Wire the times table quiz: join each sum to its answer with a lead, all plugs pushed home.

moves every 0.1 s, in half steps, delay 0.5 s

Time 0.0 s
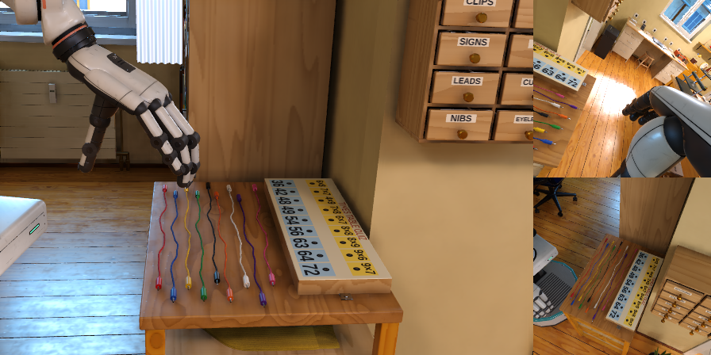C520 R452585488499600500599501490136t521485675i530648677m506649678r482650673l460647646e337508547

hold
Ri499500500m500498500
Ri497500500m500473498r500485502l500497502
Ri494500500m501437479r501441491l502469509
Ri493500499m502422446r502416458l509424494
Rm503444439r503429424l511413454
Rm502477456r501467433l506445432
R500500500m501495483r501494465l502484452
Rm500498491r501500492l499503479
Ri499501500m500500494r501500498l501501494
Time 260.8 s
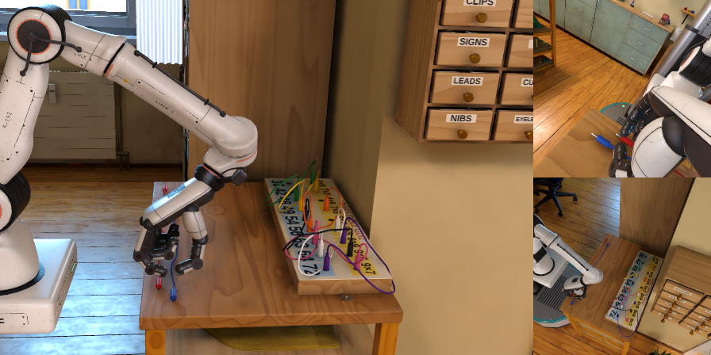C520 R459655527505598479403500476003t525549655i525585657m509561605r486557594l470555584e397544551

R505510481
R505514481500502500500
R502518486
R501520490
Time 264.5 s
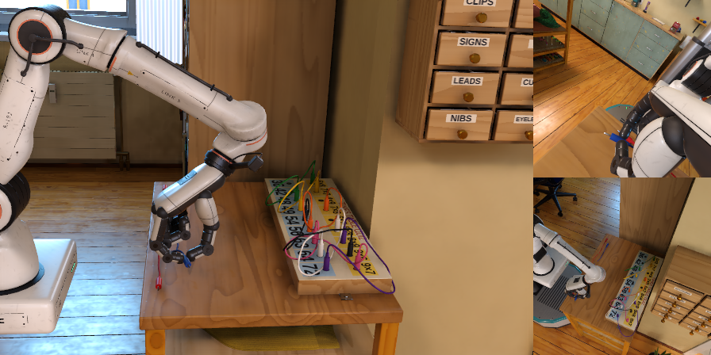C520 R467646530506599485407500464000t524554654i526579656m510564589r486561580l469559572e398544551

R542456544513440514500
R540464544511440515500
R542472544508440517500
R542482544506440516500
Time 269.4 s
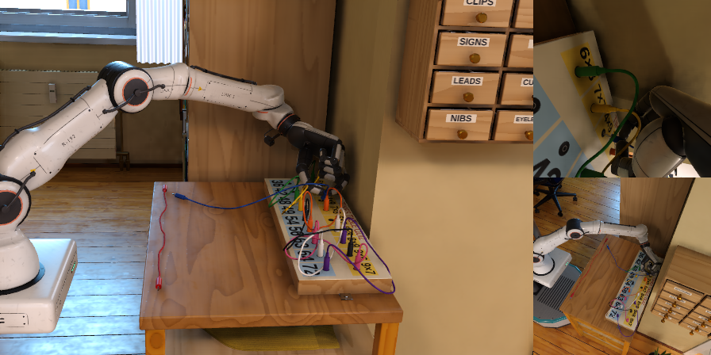C520 R542647623510570429599500514000t523554654i526579657m510564588r485561579l469559572e425579596

R495502517t502509496i502491495r500501499
R494504507i502490495l500500499
R494504498t502511495
R497504495i502489494
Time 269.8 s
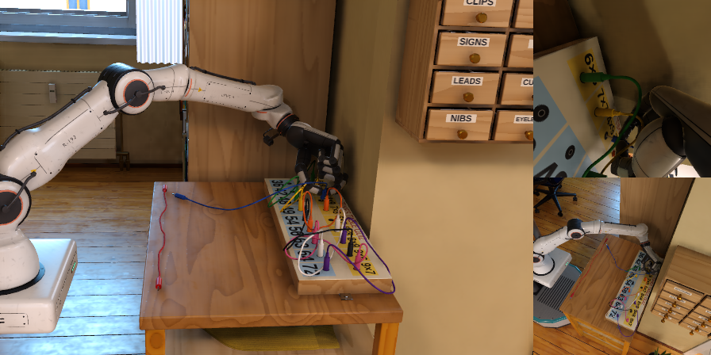C520 R542647625510570429599500514000t524554655i526579657m510564591r486560580l469559573e425579597

R499506498t502512494i502488493r500500501l501500501
Rm500500501
Rt503513494i503487493
hold
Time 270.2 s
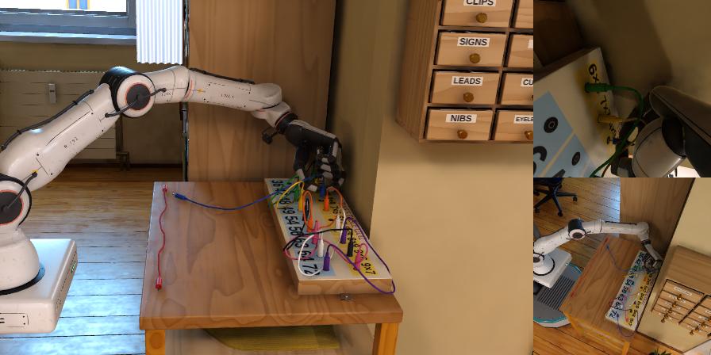C520 R541647629510570429599500514000t523553655i526579657m510564590r486561580l469559573e425581599

Rt503514493i503486492m500500499r500500499
hold
hold
R501504498l500500499
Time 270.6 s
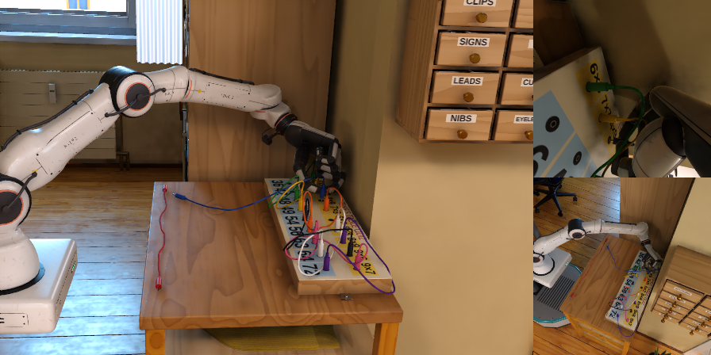C520 R541648629510570429599500514000t523554655i526579657m510564590r486561581l469559573e425581599

R501506496t502510495i501490494m500499503r500499502l501499502
R501506496t502502498i500498497m499498510r500498506l501498505
R501504496t501497500i499504499m499500511r500497511l501497509
R499502496t502496500m499500510r500498506l500498505
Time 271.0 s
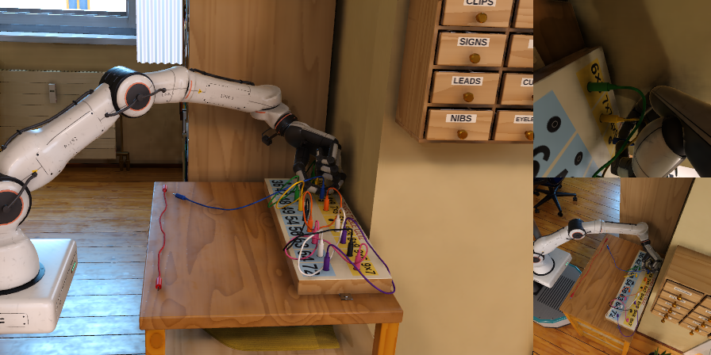C520 R541648629510570429599500514000t524554655i527579657m510564590r486561580l469559573e425581599

R499498496i499505501m500502505
R499494498t501497500i500501500m500500503r500500503l501500502
R499488498t500499500i500501500m500500503r500500503
R500474494
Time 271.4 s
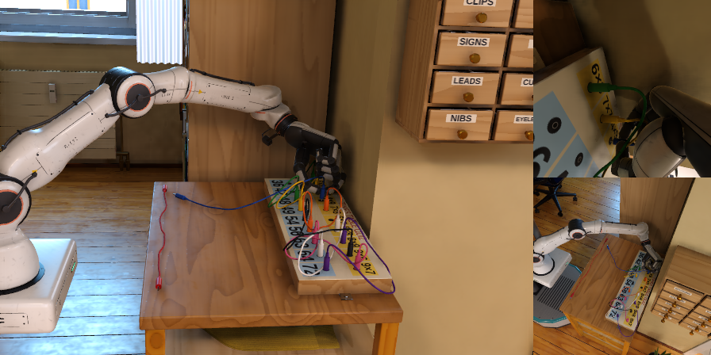C520 R541649629510570429599500514000t523553654i526579657m509562593r486560583l469558575e425582599

R500460492t500504500i500498500r500499502l500500502
R500468492t500506500i500496500m500500501
Ri500495500
Rt499504500i500495500
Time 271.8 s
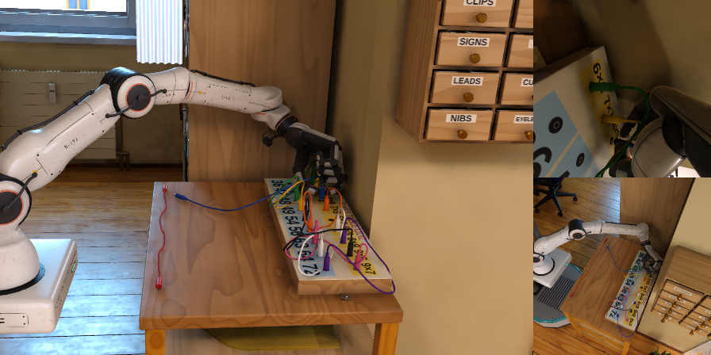C520 R541649628510570429599500514002t525549654i526583656m509563603r486558590l469556581e425582599

R499500498t500503500i501495500
R499500498t500498500i501495500
R499504498t500499500i500499500
R496514499t501505498i501495497m500500498r500501499l501500499
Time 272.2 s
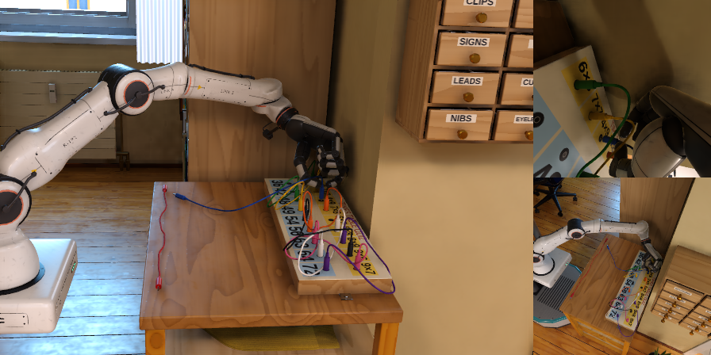C520 R542643627510570429599500514000t525553654i526581657m509562605r486557593l469556584e425580598

R497520497m500500496r500501497l501500497
R495520497t501507497i501495497m500499495r500500496l501501496
R494524492t502508497i501494498m500500495r500500496
R496524493i501493497m500500496r500500496l500501497
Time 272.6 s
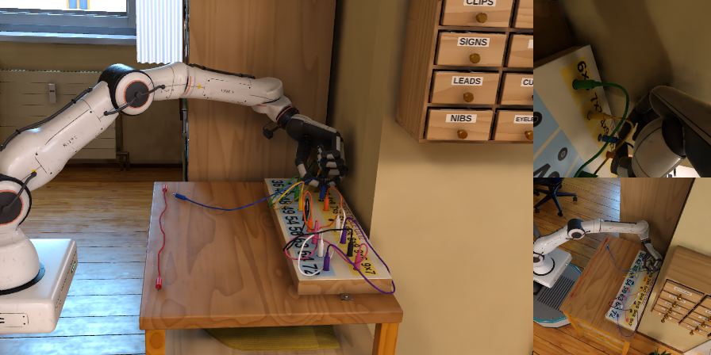C520 R542643627510570429599500514000t524554655i526578657m509562605r486557593l469556584e425580598

R497524495t504509497m500500496l500501497
R495524495i501492496m500501497r499501497
Rt506510497i502491496m500501497r499501497l500500498
R494520492
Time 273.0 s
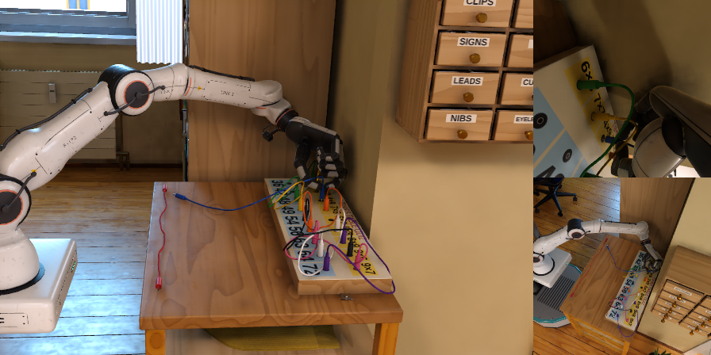C520 R541645628511570429599499514000t522553655i527578656m509562602r486557591l470556582e425580598

Rt507511496i502490495m500500498r500502498l500500498
R499512496
R502504499i501488494m500500498r500502498l501501498
R503502497t507512496m500500498r500501498
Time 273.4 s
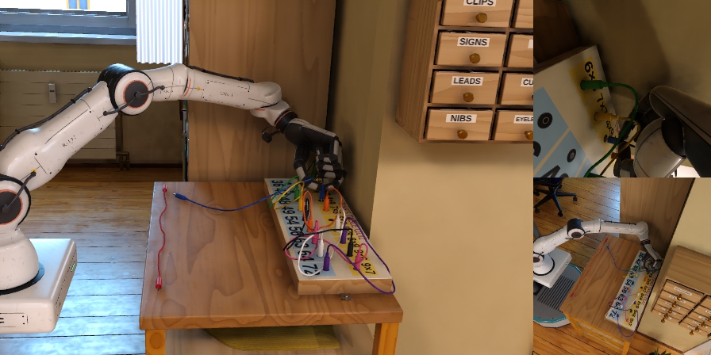C520 R541646628511570429599499514000t519553654i526578657m509562596r486558586l470557578e425580598

R501502496
Rt507514494i503487493m500501498r500500498l500501499
hold
Rm500501498r500501498l500501499
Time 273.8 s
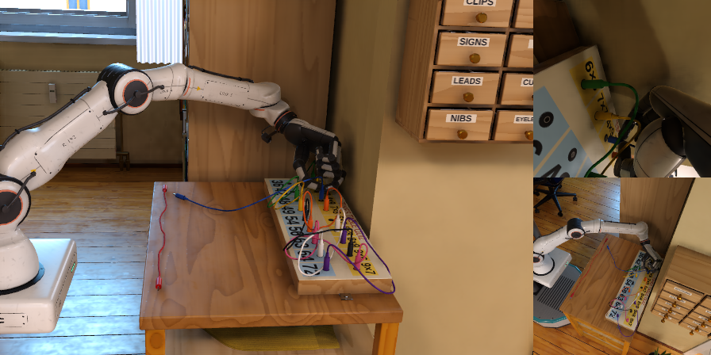C520 R541646628511570429599499514000t519554654i527579657m509563594r486559584l469557576e425580598

Rt506510495i501491494m500499502r500499502l501499502
R501502498t505503498i499499497m500498509l502496505
R501500498t504497500i499505499m500499512r500499507l501497509
R501498498t505497501i499506500r500499505
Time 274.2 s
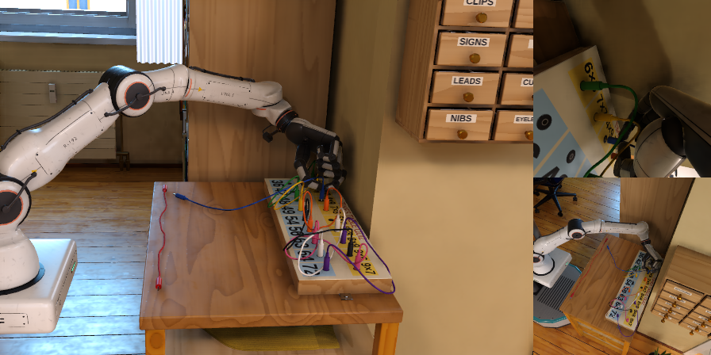C520 R541646628510570429599500514000t519553654i526578657m509563592r486560582l469558574e425581599

R499492496t504496501i498506501m500500503l500500505
R498484493t501500501i499498501m499500504r500498506l500500503
R500482494i500496500
hold
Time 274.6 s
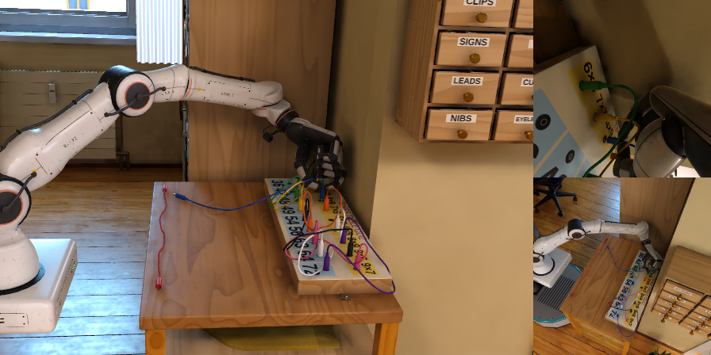C520 R542646628510570429599500514000t520553654i527578657m509562594r486559583l470557576e425581599

Ri501494500m500500501
hold
R498500499i501495500
R498502499i501494499
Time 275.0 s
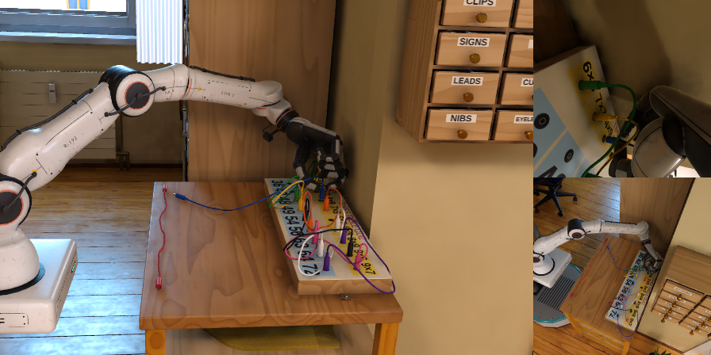C520 R542645628510570429599500514002t525549655i525583657m509562603r486558589l470556583e425580598

R497510497t500503498i500497498
R495516497t501509496i501492495m500500496r500501497l501500497
R493520494t502515494i502488493m500499495r500500496
R493522494t503515493i503486492r500500496l501501496
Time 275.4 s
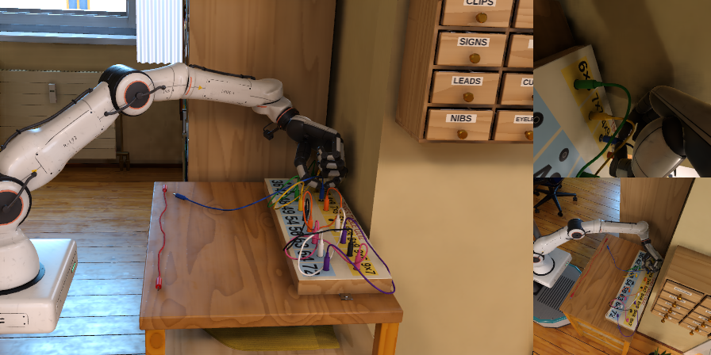C520 R542644627510570429599500514000t525551655i527577657m509562605r486557593l470556584e425580598

R493524494m500500495r500500496l501501496
R495526495m500500495r500500496
R493524496t503515494r500501496l501501497
R491518496m500500496r499501496l500501497
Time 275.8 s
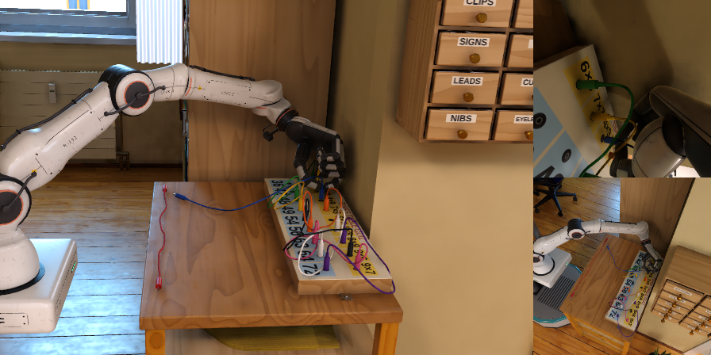C520 R542645627510570429599499514000t524551654i526575657m509562605r486557593l470556584e425580598

Rm500500496r499501496l500501497
R491518494
R492520490m500501496r500501497l500501497
hold
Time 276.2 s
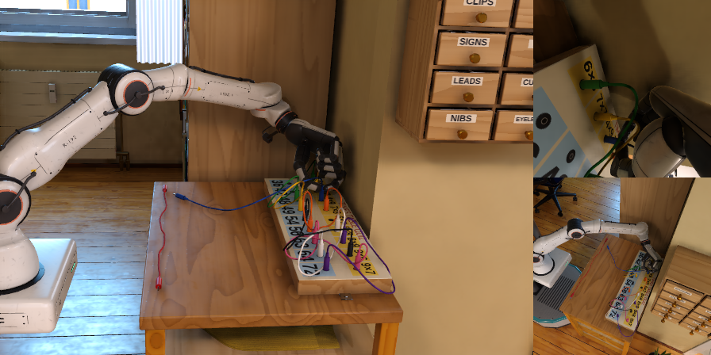C520 R542647627511570429599499514000t523552654i526576657m509561597r486557587l470557578e425580598

R496522491
R496522493i503485492m500502498r499502498l500501499
R493522496
hold
